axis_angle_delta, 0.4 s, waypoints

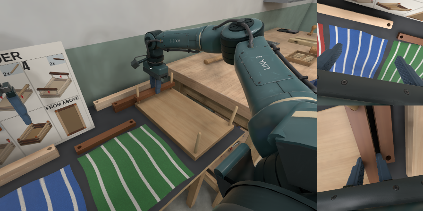R 565 -414 56, 0 1 -100, 100 0 0, 25. L 475 73 192, 0 0 -100, 0 -100 0, 110. Base. Head -39 38. Camera 97 -54 424, 61 -50 -61, -63 -78 0

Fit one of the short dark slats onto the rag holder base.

right position: 0.0 0.0 -1.8; rotation: 0.37 0.43 -0.82 0.7; gripper: 1.5
left position: 0.0 0.0 0.0
base: 0.0 0.0 0.0
